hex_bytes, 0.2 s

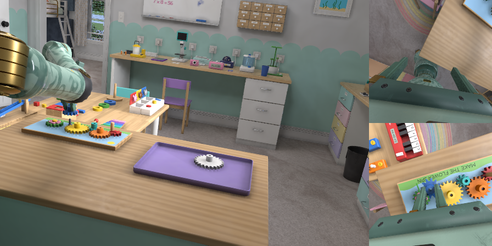R -378 366 1245, 12 94 33, 96 -2 -29, 20. L -612 176 930, 0 100 0, 100 0 4, 110. Base. Camera 456, 3 29 96, 99 -11 0

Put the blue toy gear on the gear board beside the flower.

7E17FF8798067F4820FFF800800800800800800000800800800
